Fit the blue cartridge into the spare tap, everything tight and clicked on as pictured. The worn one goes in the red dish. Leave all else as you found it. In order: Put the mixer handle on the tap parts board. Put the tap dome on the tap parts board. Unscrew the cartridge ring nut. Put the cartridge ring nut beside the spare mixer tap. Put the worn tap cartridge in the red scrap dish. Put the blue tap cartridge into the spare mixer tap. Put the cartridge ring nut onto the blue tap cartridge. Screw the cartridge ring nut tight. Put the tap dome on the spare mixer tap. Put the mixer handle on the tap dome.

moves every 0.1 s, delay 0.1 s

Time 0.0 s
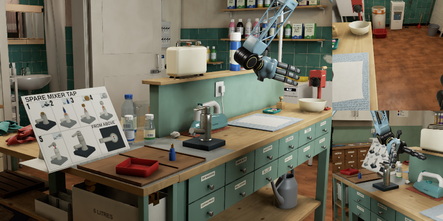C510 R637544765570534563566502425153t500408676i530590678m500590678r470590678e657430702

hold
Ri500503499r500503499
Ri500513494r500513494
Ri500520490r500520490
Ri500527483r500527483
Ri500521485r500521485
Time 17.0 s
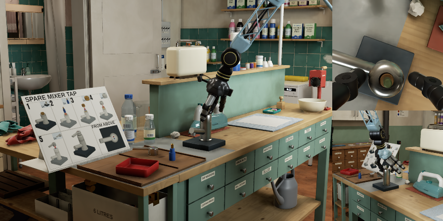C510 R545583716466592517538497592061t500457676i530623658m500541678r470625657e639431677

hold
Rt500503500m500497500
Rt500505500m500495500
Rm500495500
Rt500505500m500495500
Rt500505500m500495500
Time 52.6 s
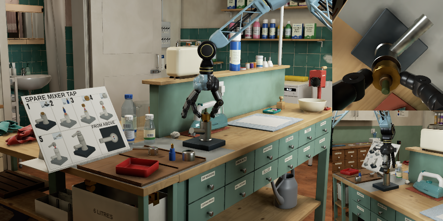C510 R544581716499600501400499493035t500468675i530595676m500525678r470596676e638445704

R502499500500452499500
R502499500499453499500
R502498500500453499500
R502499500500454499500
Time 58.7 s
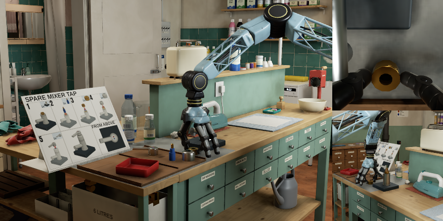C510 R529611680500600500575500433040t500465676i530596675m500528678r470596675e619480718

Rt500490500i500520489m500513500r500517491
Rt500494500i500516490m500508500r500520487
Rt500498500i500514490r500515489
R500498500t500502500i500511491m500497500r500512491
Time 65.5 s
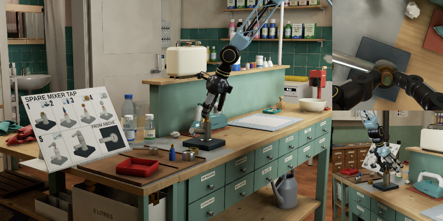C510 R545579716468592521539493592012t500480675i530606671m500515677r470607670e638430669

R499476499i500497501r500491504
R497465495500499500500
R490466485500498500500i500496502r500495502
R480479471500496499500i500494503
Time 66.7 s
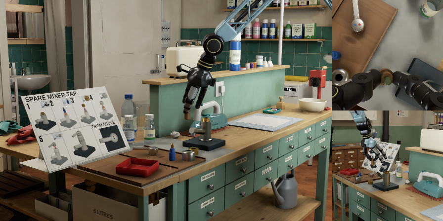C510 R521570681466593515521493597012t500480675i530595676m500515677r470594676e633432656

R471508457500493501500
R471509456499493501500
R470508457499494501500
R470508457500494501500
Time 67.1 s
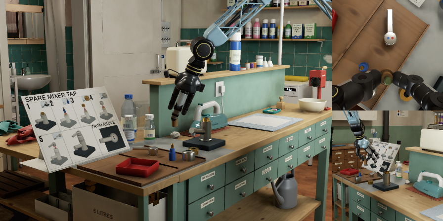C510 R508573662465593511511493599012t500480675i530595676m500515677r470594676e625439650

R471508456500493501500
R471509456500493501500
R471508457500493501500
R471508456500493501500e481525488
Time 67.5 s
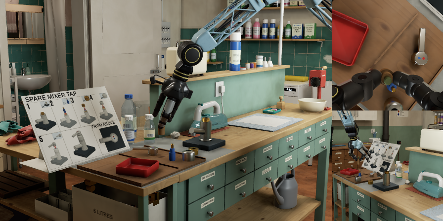C510 R495577643463593507501493600012t500480675i530595676m500515677r470594676e616448643

R471509456500493501500
R471510458500494501500
R474514462499495501500
R481522470499495501500
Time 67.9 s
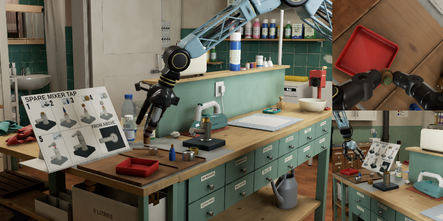C510 R482581624463593504492492599012t500480675i530595676m500515677r470594676e607460637

R488526483
R495523493
R499515498
hold
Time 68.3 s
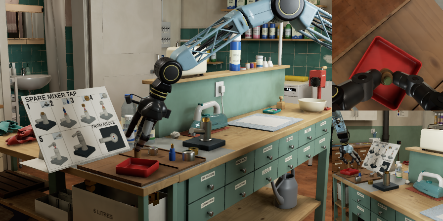C510 R476591615463593502487493599012t500480675i530595676m500515677r470594676e601471633

R501500501500500501500
hold
hold
hold
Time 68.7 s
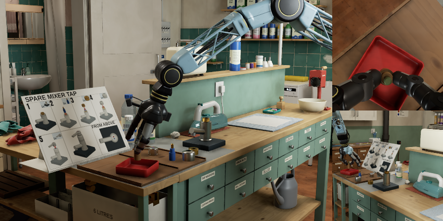C510 R476593615462592502487493599012t500480675i530595676m500515677r470594676e601471632

hold
R501500501
hold
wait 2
R500509500
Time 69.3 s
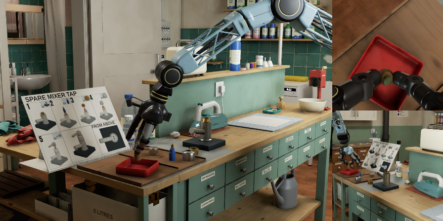C510 R476593615462592502487493599012t500480675i530595676m500515677r470594676e601471633

R500519500
R500522500
R500516500
R501510501i500499500m500481492
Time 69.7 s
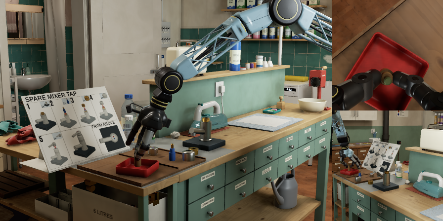C510 R476599615462592502487493599012t500480675i530595676m500515677r470594676e599475632

R500506501
R500503500
R500501500
hold
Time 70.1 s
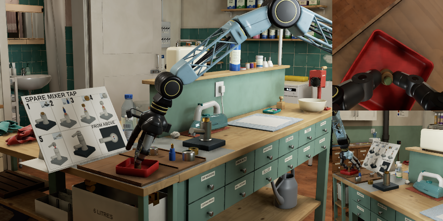C510 R476603615462592502487493599012t500480675i530594676m500515677r470594676e599477632

hold
R501500501500499500500t500507497m500490496
R501500500501498500500t500499500m500499500
R500500500501497500500m500501500
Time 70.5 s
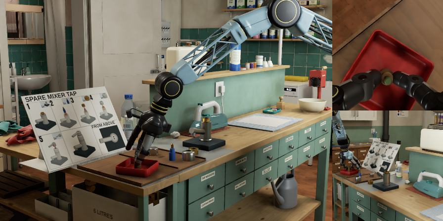C510 R476603615461592502487493599012t500480675i530594676m500516678r470594676e599477632

R500499500501497500500t500499500
Rt500499500
Rt500499500i500502499m500501500r500502499
Rt500495500i500504498m500505500r500504498
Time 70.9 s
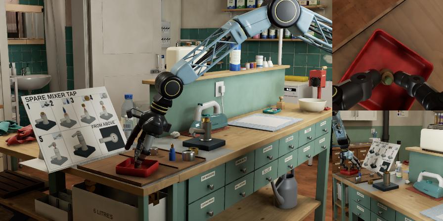C510 R476602615461592502483491598016t500478675i530594676m500518678r470594676e599477632

Rt500490500i500517491m500511499r500515492
Rt500488500i500520489m500512500r500517491
Ri500516490m500509500r500516490
R500498500t500496500i500513491r500514490
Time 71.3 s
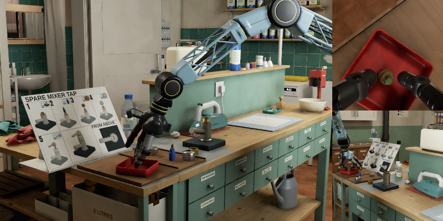C510 R476602615461592502483491598033t500470675i530608669m500527678r470607670e599477632

R500490500i500510492r500512491
R501479500i500508494r500509493
R502465502r500505496
R504457505i500502498
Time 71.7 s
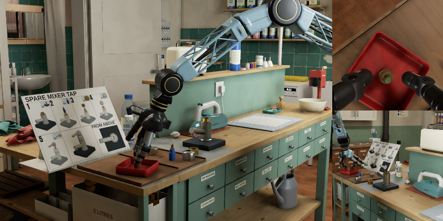C510 R476598615461592502483491598042t500466676i530623659m500531678r470622659e600474632

R512461514500502500500e516470512
R522473525500504500500i500501499e518468515
R529486535499505499500i500503497e519469515
R531495537499506499500e518472514
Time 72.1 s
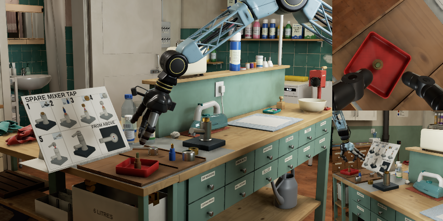C510 R481583621461592503486491599042t500466676i530621660m500531678r470625657e607461637

R532499538500506499500i500504496
R532500538500506499500
R532500538500506500500
R531502537500505500500
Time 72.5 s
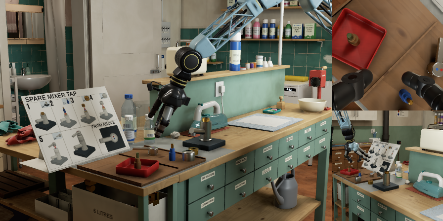C510 R495582637462592505495492600042t500466676i530622660m500531678r470625657e615450642

R525511530500504499500
R518520522500503499500
R510523512500502499500
R504519505
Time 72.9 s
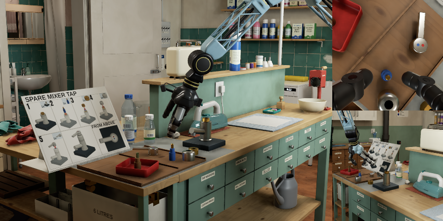C510 R506586650462592507501493600042t500466676i530622660m500531678r470625657e619445646

R501511501
hold
hold
hold
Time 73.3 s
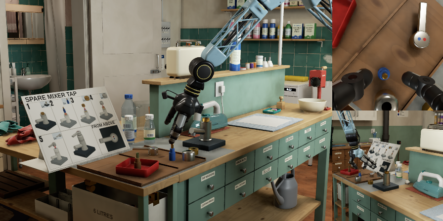C510 R507592652462592508502493600042t500466676i530622660m500531678r470625657e616448646

R500507501t500501500i500503497m500499500
R500514500t500504500m500496500
R500521500
R500523500t500500501m500499500
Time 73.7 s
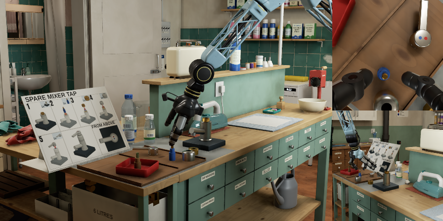C510 R507594652462592508502492600040t500467675i530621660m500530678r470625657e615449646

R500519500t500504499i500503498m500494498r500498501
R501513500t500501500i500504496m500499500r500500499
R501506500t500503500i500503497m500497500r500500499
Rt500507499i500497502m500490498r500497503
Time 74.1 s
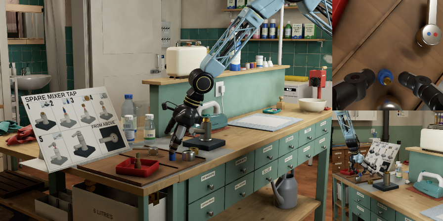C510 R507603652462592508502492600032t500470675i530623659m500525677r470623658e611454645

Rt500501500i500501499m500500501r500501500
Rm500503501
Rt500500501m500502502
Rt500504501m500496501
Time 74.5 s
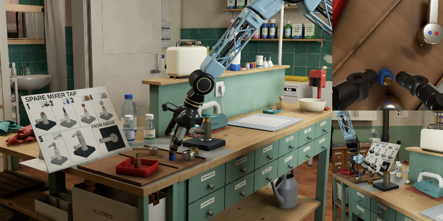C510 R507603652462592508502492600027t500473675i530623658m500524678r470624657e611454644

Rm500495500
Rt500505500m500494500
Rt500506500m500494500
Rt500506500m500494500
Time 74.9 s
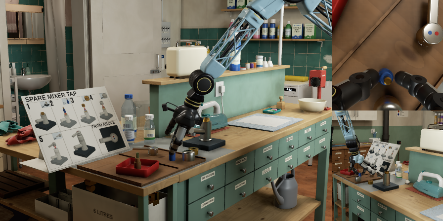C510 R507603652462592508502492600020t500477676i530624657m500520678r470625657e611454644

Rt500502500m500494500
Rt500505498i500499501m500491496r500499501
Rt500510495i500494505m500484492r500495504
Rt500515493i500493506m500478489r500492507
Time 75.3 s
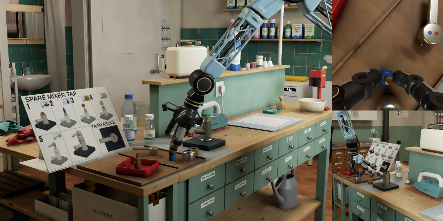C510 R507603652462592508502492600014t500479677i530624657m500516679r470624657e611454644

Ri500492506r500493506
Ri500492506r500492506
Rt500514495i500492506r500491506
Ri500492505r500493505
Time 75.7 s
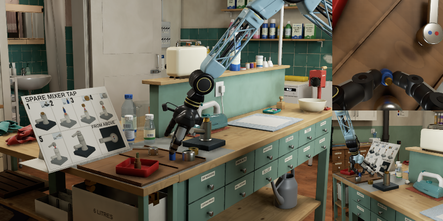C510 R507603652462592508502492600012t500480675i530615664m500515678r470616665e611454644

Ri500492505r500492505
R500498500i500492505r500492505
R500492500i500492505
R500483501i500492504r500495503
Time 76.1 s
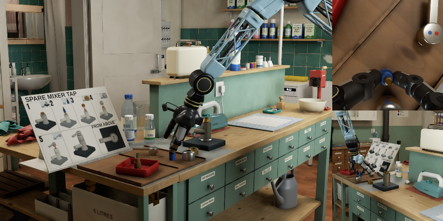C510 R507603652462592508502492600012t500480675i530606671m500515678r470606671e611454644

R502469504500501500500i500493503
R505460509500502500500i500495502e520476511
R513461520500503500500e523475515
R519468533500505500500
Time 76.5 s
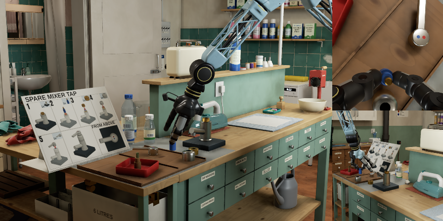C510 R508591653462592508504492600012t500480675i530597675m500515678r470601674e617447647

R523475540500507499500
R525480544500507499500
R526483545500507499500
R526482545500508499500
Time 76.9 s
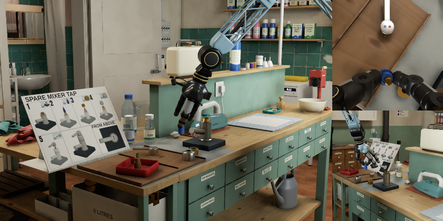C510 R517580669463592512512492599012t500480675i530596675m500515678r470601674e627437653

R526481544500508499500
R526482544500507499500
R526483545500507500500
R525482544501508500500
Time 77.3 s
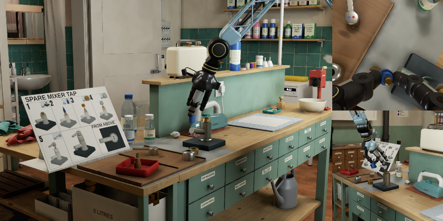C510 R529572689465593516523492597012t500480675i530596675m500515678r470601674e636430659

R526482544501508499500e520488514
R525485543501507499500e519490515
R522496539500506500500e511495512
R517509529500505500500e501501509
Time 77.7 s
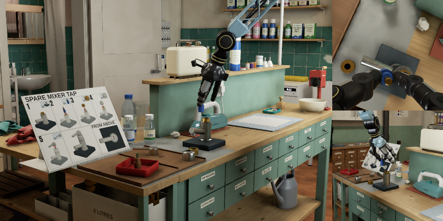C510 R540565708467592520534492594012t500480675i530596675m500515678r470601674e645425665

R509516516
R504517506
R501511501
hold
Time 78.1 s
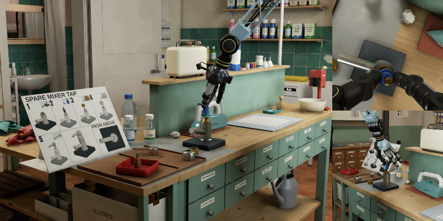C510 R545570716468592521538492592012t500480675i530596675m500515678r470601674e644426669

hold
hold
hold
hold
R500501500
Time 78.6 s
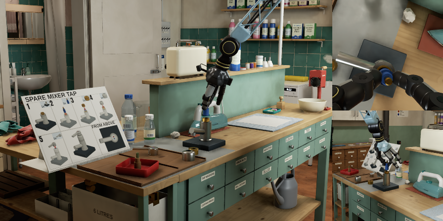C510 R545571716468592522538492592012t500480675i530596675m500515678r470601674e643427669

R500504500
R500505500
R500505500
R500505500
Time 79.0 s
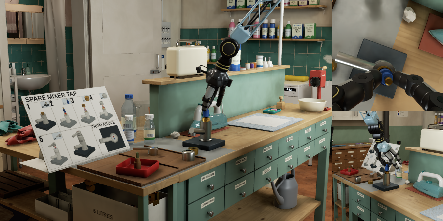C510 R545573716468592522538492592012t500480675i530596675m500515678r470601674e643427669

R500505500
R500505500
R500505500
R500505500
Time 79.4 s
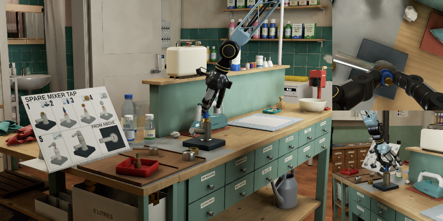C510 R545575716468592522538492592012t500480675i530596675m500515678r470601674e641428669

R500505500
R501504500
R501504500
R500505500
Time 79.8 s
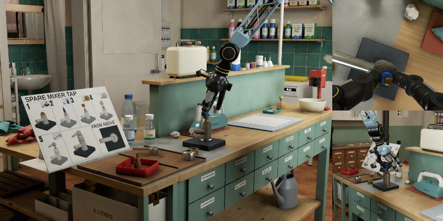C510 R545577716468592522538492592012t500480675i530596675m500515678r470601674e640429669

R500505500
R500505500
R501505500
R500504500
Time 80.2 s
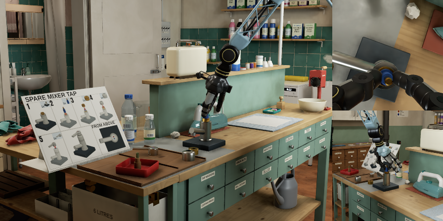C510 R545579716468592522538492592012t500480675i530596675m500515678r470601674e639430669

R500500500
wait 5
Rt500513495i500499501m500480492
R500500501500499500500t500506498i500499500m500490497
R500500501501498500500t500499500i500500499m500499500
